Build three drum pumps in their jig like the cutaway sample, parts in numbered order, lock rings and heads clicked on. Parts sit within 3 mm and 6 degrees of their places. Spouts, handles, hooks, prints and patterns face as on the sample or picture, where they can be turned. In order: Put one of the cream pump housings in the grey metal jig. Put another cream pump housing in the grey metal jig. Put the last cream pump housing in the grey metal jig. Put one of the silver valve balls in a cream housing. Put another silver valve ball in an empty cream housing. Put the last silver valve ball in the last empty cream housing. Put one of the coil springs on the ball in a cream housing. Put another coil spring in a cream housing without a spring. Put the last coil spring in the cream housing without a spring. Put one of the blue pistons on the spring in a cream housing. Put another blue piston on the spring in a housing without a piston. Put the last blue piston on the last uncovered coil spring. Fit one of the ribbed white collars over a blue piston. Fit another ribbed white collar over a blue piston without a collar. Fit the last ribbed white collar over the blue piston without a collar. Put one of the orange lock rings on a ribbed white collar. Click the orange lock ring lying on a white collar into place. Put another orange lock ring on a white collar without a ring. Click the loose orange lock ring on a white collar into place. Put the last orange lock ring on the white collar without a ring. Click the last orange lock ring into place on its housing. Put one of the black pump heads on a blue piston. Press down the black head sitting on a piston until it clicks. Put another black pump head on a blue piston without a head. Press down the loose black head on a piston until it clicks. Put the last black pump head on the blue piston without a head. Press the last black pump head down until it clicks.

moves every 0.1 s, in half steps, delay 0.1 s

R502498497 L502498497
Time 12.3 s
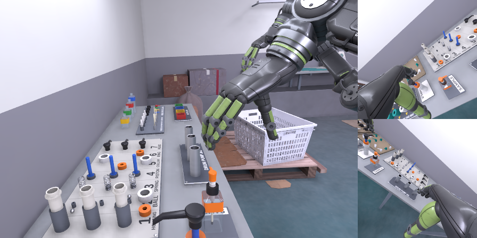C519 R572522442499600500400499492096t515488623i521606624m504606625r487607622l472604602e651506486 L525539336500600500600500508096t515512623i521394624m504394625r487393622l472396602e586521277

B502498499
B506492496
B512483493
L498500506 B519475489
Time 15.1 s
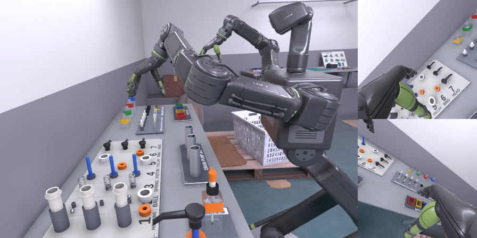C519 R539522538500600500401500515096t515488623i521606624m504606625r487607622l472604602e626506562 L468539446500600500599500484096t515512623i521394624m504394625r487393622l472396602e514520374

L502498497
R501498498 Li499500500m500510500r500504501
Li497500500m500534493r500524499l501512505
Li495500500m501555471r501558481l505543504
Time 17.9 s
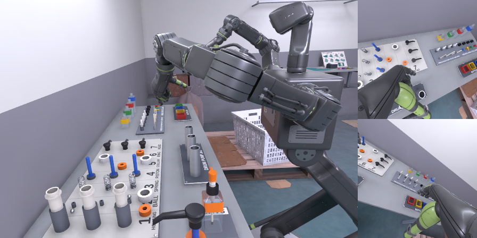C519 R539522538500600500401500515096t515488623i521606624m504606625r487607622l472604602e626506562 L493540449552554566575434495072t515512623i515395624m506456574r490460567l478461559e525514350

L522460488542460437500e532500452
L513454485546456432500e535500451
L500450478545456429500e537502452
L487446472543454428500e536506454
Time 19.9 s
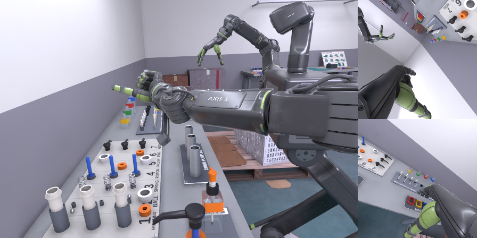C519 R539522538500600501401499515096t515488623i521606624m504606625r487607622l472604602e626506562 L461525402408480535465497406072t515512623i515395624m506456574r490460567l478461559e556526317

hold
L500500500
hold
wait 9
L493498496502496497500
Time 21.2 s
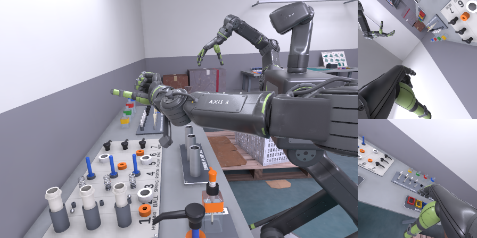C519 R539522538500600500401499515096t515488623i521606624m504606625r487607622l472604602e626506562 L460526401408481534466499406072t515512623i515395624m506456574r490460567l478461559e556527317

L482496488504492493500
L470498477506486487500
L456498468511480481500
L446500459515474474500
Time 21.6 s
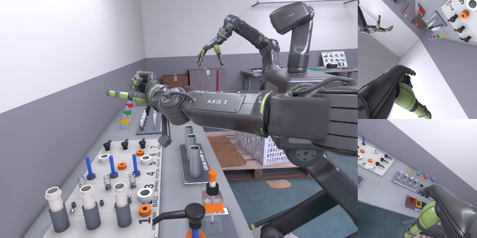C519 R539522538499600500401499515096t515488623i521606624m504606625r487607622l472604602e626506562 L455526398404487526473505404072t515512623i515395624m506456574r490460567l478461559e555527317

L440508453517470468500
L439516447518468462500
L443526445523468455500
L449534447527468448500e479508510
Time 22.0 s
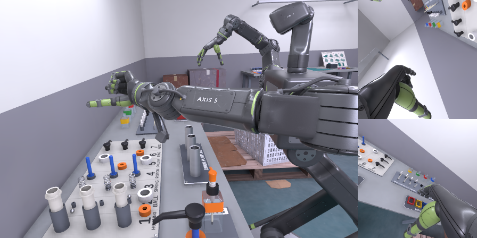C519 R539522538499600501401499515096t515488623i521606624m504606625r487607622l472604602e626506562 L442529387401511504499522402072t515512623i515395624m506456574r490460567l478461559e551526319

L462544453529472442500e476514510
L476552467531478436500e476514510
L491554477535484434500e479514510
L508548477531486436500e486512507
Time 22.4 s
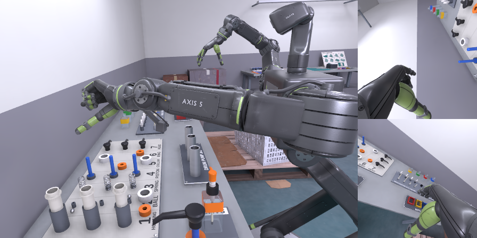C519 R539522538500600501401499515096t515488623i521606624m504606625r487607622l472604602e626506562 L435541378416554493530536412072t515512623i515395624m506456574r490460567l478461559e546529322

L524536475525486437500e492510504
L537524477524488439500e489508505
L547520481525492442500e491510503
L552514487523496443500e493510503
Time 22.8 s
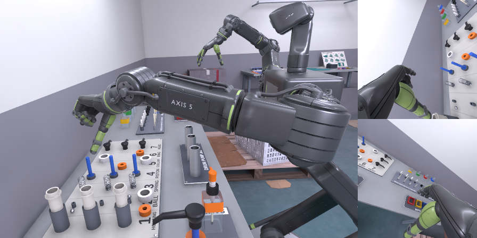C519 R539522538500600500401499515096t515488623i521606624m504606625r487607622l472604602e626506562 L442551373451587502554532423072t515512623i515395624m506456574r490460567l478461559e544532323

L554506488520500448500e496508502
L552500470506496458500e504504498
L547496447493488467500e509502494
L540494440488484475500e506498494
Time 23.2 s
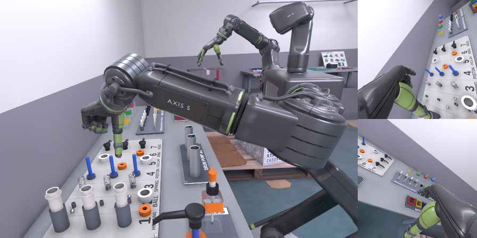C519 R539522538500600500401500515096t515488623i521606624m504606625r487607622l472604602e626506562 L454553367483598510566518427072t515512623i515395624m506456574r490460566l478461559e544533322

L534496446488486478500e508498496
L528496458491488482500e507498497
L520494470493490488500
L514496483496494492500
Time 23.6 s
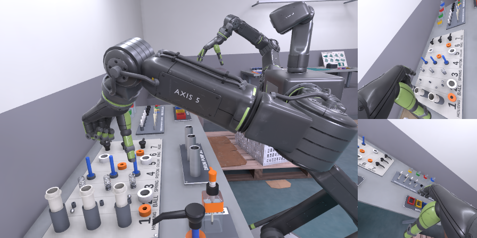C519 R539522538500600501401499515096t515488623i521606624m504606625r487607622l472604602e626506562 L461552356498600502575503434072t515512623i515395624m506456574r490460566l478461559e546533321

L507496493
hold
hold
hold
hold
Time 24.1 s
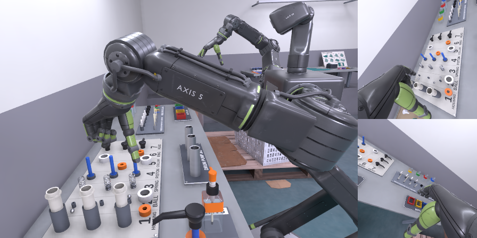C519 R539522538500600501401499515096t515488623i521606624m504606625r487607622l472604602e626506562 L462552355500600500576500435072t515512623i515395624m506456574r490460566l478461559e546532321

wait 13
L490524501t500494502i500512502
L480550501t500488502i500517502
L478562500499498502500t500489501i500516501
L481556499499498502500t500489500i500511500
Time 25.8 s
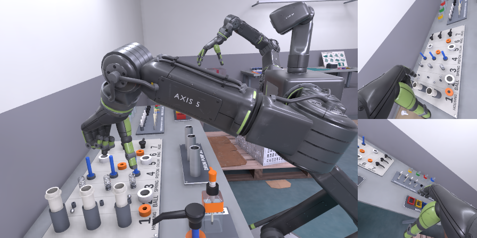C519 R539522538500600501401499515096t515488623i521606624m504606625r487607622l472604602e626506562 L459559355500600500576500435057t515504625i515408626m506456574r490460566l478461559e545535321

L491534499t500491499i500511500
L497510501t500490500i500512500
Lt500489500i500511500
Lt500488500i500505500
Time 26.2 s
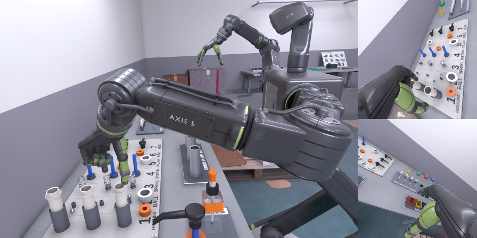C519 R539522538500600501401499515096t515488623i521606624m504606625r487607622l472604602e626506562 L457565355500600500577500436038t515492624i515422626m506456574r490460566l478461559e545537321

Lt500490500i500503500
Lt500497500i500507499r500500499
Lt501483497i502522495m500500498r500500498l501500498
L501502503t500498500i500503500m500500501r500499500l501500500
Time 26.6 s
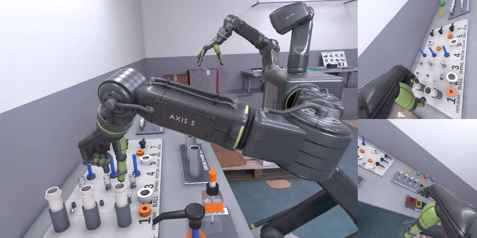C519 R539522538500600501401499515096t515488623i521606624m504606625r487607622l472604602e626506562 L457565355500600500577500436025t515482625i515429625m506456574r490460566l478461559e545537321

L498518506i500493501m500500501
L494532508t499506501r500500501l500500501
L496538507
L501536503i499498500
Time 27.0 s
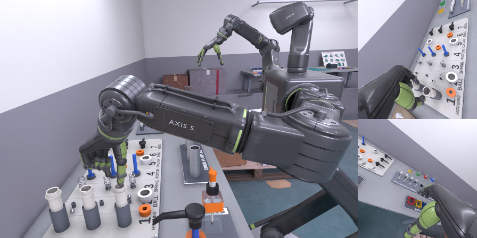C519 R539522538500600501401499515096t515488623i521606624m504606625r487607622l472604602e626506562 L456570356500600500577500436023t515480624i516427625m506456574r490460566l479461559e544538321

L503528499
L503518499
hold
hold
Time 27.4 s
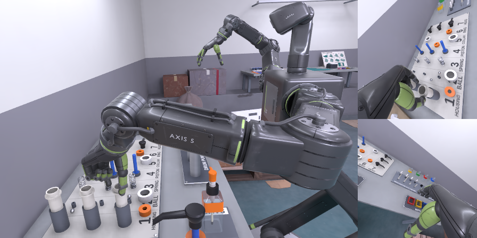C519 R539522538500600501401499515096t515488623i521606624m504606625r487607622l472604602e626506562 L457576356500600500577500436024t515480624i515427625m506456574r490460566l479461559e545540321

Lt500497500i500502500
Lt500494500i500505500
L499498502t500499500
Li500505500
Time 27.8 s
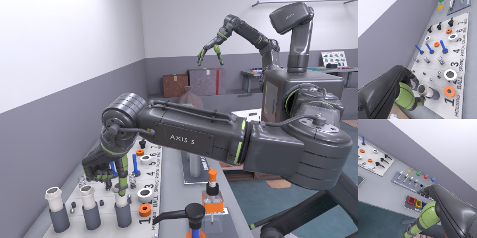C519 R539522538500600501401499515096t515488623i521606624m504606625r487607622l472604602e626506562 L457576356500600500577500436020t515477624i515429625m506456574r490460566l479461559e545540321

Li500505500
Li500505500
Li500505500
Li500505500
